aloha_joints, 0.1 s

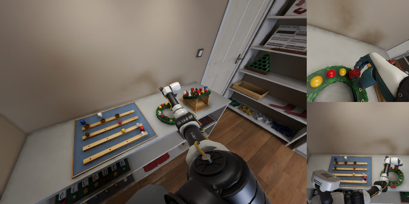R joints 41 42 49 14 -61 25, 518 -680 902, -1 -3 -100, 67 -74 2, 22, tips 15 27 124, 24 64 125, 6 64 125, -10 43 56, -22 42 51. Torso joints 359. Base. Camera 71 -64 1473, 58 -52 -63, -66 -75 2
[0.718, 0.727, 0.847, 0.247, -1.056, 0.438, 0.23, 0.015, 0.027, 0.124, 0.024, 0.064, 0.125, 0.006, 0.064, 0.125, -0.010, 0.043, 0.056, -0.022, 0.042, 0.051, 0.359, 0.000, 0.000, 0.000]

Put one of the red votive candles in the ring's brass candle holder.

[0.720, 0.723, 0.834, 0.245, -1.046, 0.437, 0.08, 0.015, 0.042, 0.120, 0.023, 0.056, 0.123, 0.006, 0.057, 0.123, -0.011, 0.043, 0.056, -0.022, 0.042, 0.051, 0.359, 0.000, 0.000, 0.000]
